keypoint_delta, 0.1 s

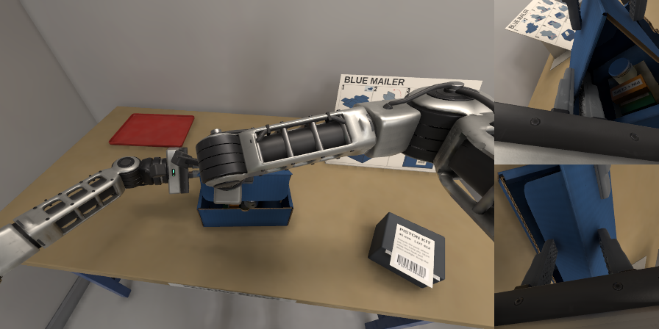R -33 364 301, 0 85 53, 2 -53 85, 53. L -81 389 362, 97 16 21, -2 82 -57, 8. Base. Head 0 46. Camera 526, 0 72 70, 100 0 0

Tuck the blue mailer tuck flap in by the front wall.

R500514497502496508503499498 L501510493500487508500498496 B500500500
